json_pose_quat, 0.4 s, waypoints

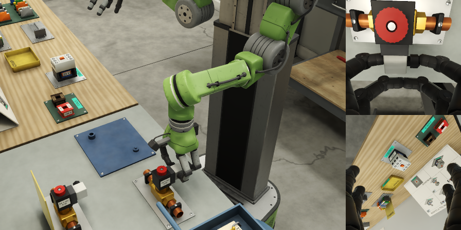R 193 -420 273, 46 -22 -86, 83 44 34, 126, tips 18 -74 147, 18 74 147, -18 74 147, -18 -74 147. L 443 163 67, 1 -1 -100, -25 -97 0, 39, tips 18 26 131, 18 -29 131, -18 -6 126, -18 6 126. Base. Camera 1005 663 830, -58 -54 -61, -68 73 0
{"right": {"position": [0.193, -0.420, 0.273], "rotation": [0.263, 0.530, 0.805, 0.036], "gripper": 0.126, "thumb": [0.018, -0.074, 0.147], "index": [0.018, 0.074, 0.147], "middle": [-0.018, 0.074, 0.147], "ring": [-0.018, -0.074, 0.147]}, "left": {"position": [0.443, 0.163, 0.067], "rotation": [0.003, 0.992, -0.128, 0.007], "gripper": 0.039, "thumb": [0.018, 0.026, 0.131], "index": [0.018, -0.029, 0.131], "middle": [-0.018, -0.006, 0.126], "ring": [-0.018, 0.006, 0.126]}, "base": [0.000, 0.000, 0.000]}

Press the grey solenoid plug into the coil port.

{"right": {"position": [0.194, -0.420, 0.272], "rotation": [0.262, 0.530, 0.805, 0.036]}, "left": {"position": [0.447, 0.162, 0.071], "rotation": [0.005, 0.991, -0.132, 0.013], "gripper": 0.024, "thumb": [0.019, -0.002, 0.114], "index": [0.018, 0.012, 0.101], "middle": [-0.018, 0.018, 0.105], "ring": [-0.018, -0.018, 0.106]}, "base": [0.000, 0.000, -0.001]}
